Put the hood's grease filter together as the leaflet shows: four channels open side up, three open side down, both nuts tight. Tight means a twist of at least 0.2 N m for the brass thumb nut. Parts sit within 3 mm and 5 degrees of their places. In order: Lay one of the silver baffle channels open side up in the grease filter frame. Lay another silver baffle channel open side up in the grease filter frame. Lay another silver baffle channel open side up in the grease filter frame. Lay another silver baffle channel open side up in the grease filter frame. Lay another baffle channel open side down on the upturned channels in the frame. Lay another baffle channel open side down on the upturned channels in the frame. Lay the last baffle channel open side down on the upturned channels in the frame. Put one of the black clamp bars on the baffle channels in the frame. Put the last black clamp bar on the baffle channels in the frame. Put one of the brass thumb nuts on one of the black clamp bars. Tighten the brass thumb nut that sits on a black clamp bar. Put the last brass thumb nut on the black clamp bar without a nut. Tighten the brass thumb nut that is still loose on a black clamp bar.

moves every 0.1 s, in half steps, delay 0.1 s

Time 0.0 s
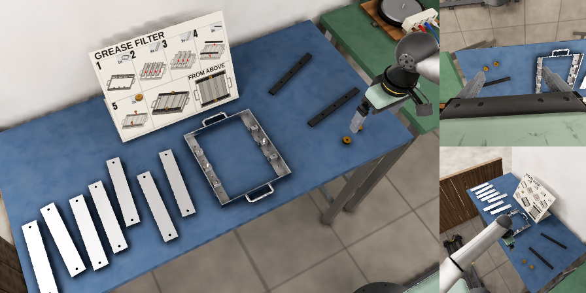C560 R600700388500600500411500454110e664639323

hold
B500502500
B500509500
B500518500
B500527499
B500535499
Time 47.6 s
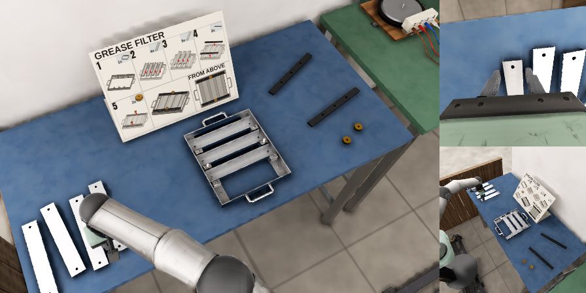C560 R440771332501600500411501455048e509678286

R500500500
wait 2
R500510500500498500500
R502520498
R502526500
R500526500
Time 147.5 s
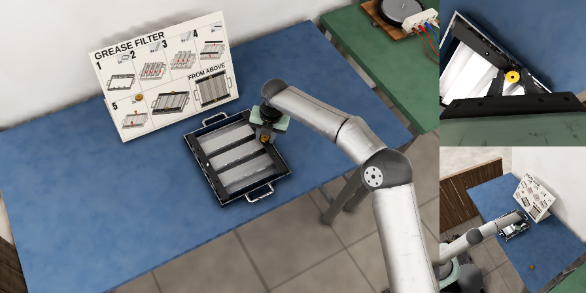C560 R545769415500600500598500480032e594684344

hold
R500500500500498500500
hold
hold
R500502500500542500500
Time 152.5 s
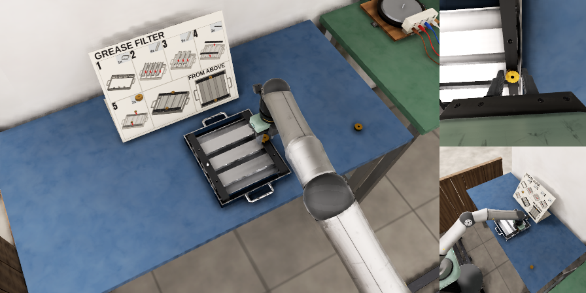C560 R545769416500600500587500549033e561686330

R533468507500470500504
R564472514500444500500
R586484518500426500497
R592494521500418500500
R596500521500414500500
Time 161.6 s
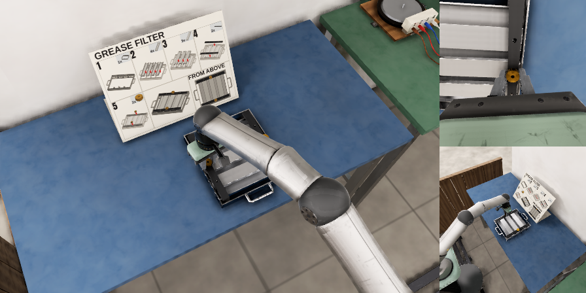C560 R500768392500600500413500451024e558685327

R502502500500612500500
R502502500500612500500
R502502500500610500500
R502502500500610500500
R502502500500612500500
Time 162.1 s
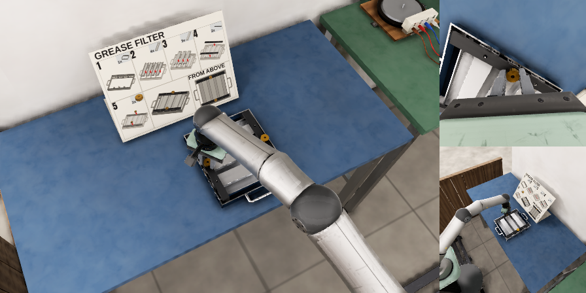C560 R500768392500600500415500552024e553685323

R502502500500612500500
R502502500500612500500
R502502500500612500500
R502502500500612500500
R502502500500608500500
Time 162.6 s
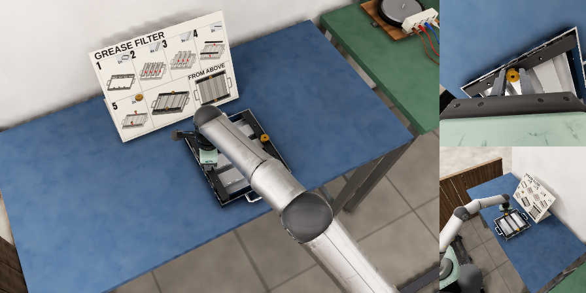C560 R500768392500600500505500600024e549686319

R502502498500590500500
R502502498500566500514
R502502498498536498509
hold
hold
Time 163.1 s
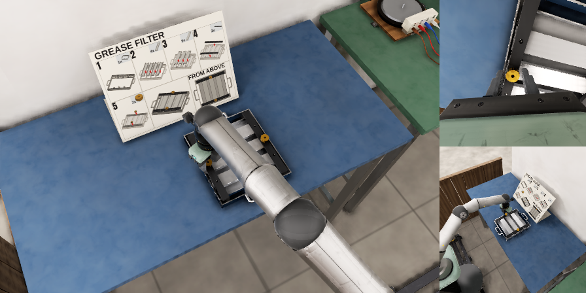C560 R500768392500600500570500572033e546688317

R500498500502494500500
R500500500500460502500
R500500500500420502500
R500500502500398500500
R500500500500390500500
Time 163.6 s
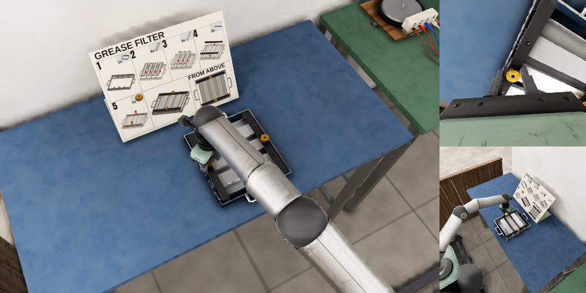C560 R500768392500600500545500589033e547687318

R500500500500388500500
R502500500500388500500
R498500500500386500500
R500500502500386500500
R500498500500386500500
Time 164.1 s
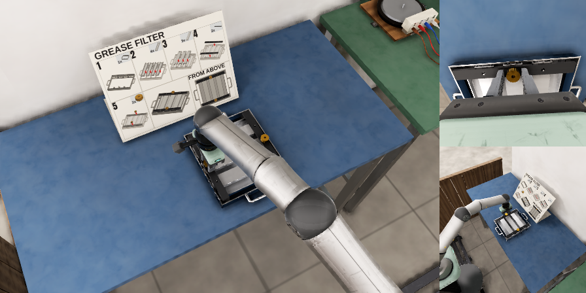C560 R500769392500600500443500582033e552686322

R500500500500388500500
R500500500500388500500
R500500500500386500500
R500500500500386500500
R500502500500386500500
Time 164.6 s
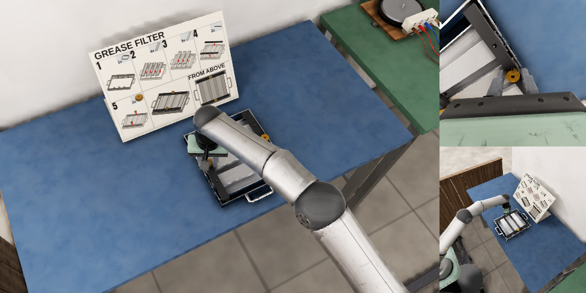C560 R500768392500600500401500489033e556685326

R500502500500388500500
R502500500500388500500
R500500500500386500500
R500500500500386500500
R500500500500388500500
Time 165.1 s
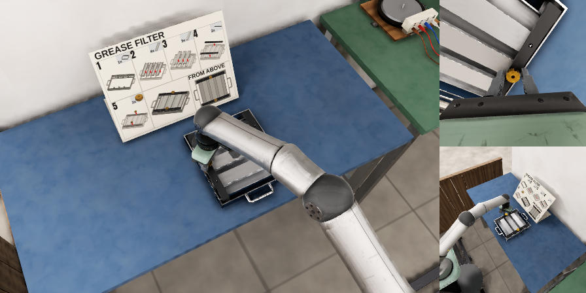C560 R500768392500600500464500407033e561685330

R500500500500388500500
R500500500500386500500
R500500500500386500500
R500500500500386500500
R500500500500386500500
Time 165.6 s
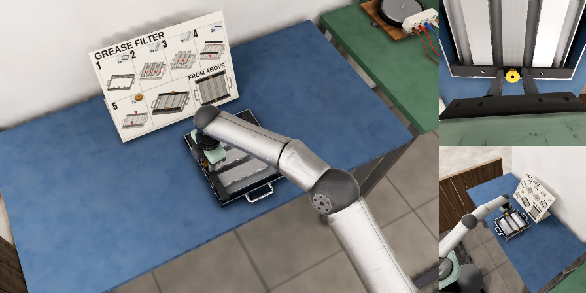C560 R500768392500600500565500424033e565687334

R500500500500388500500
R500500500500390500500
R500500500500408502500
R500500500500432502467
R500500500500464500500
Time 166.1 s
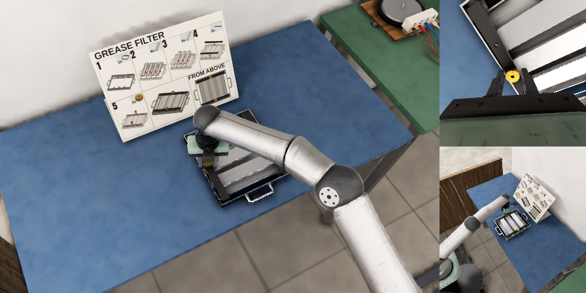C560 R500768392500600500599500515033e569689337

R500502498500488500500
R500500500
hold
hold
hold
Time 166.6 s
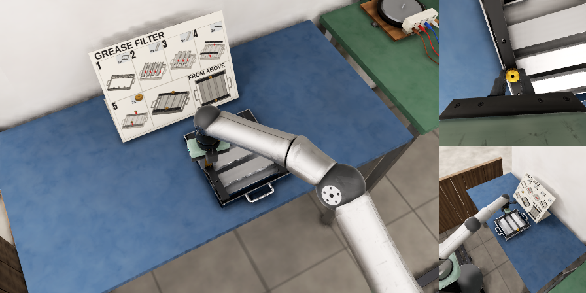C560 R500769392500600500595500532024e570689338

hold
R500500502500542500500
R500500502500584500500
R500500502500604498500
R500500502500610498500
R500500502500614500500
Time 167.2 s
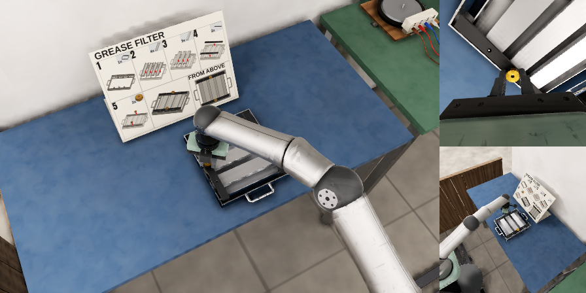C560 R500769392500600500596500471024e568688336

R502500502500614498500
R502500502500614498500
R502500500500614498500
R502500500500614498500
R502500500500614498500
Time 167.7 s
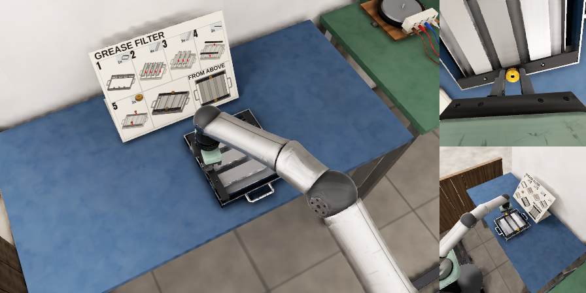C560 R500769392500600500519500402024e563686332

R502500500500614498500
R502500500500614500500
R502500500498614500500
R502500498498614500500
R502500498500614500500
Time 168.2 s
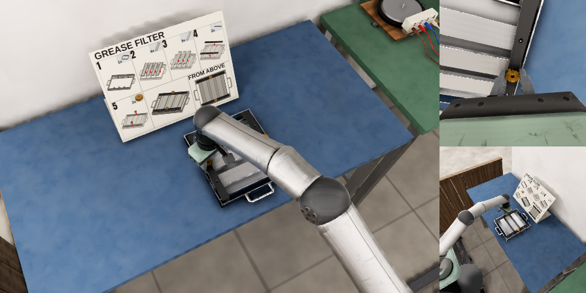C560 R500769392500600500422500437024e559685328

R502500498498614500500
R502500498498612500500
R502500498500612500500
R500500498500614500500
R500500498500614500500
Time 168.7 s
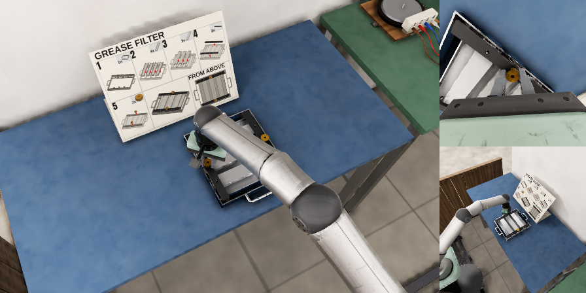C560 R500769392500600500408500540024e554685324

R500500498500614500500
R500500498500614500500
R500500498500612500500
R500500498500612500500
R500500500500614500500
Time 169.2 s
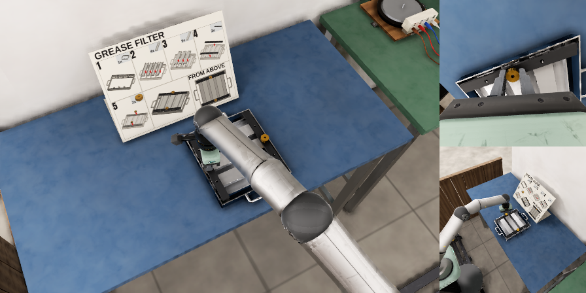C560 R500769392500600500492500600024e549686320

R500500500500610500500
R498500500500592500500
R498500500500568500514
R498500500500538500509
hold
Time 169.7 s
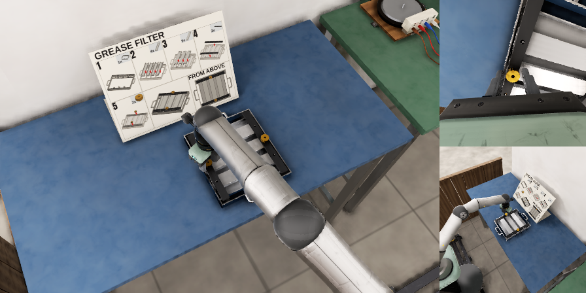C560 R500769392500600500569500573036e546688317

hold
R502500500500492500500
R502500500500458500500
R500498500500422500500
R500500502500400500500
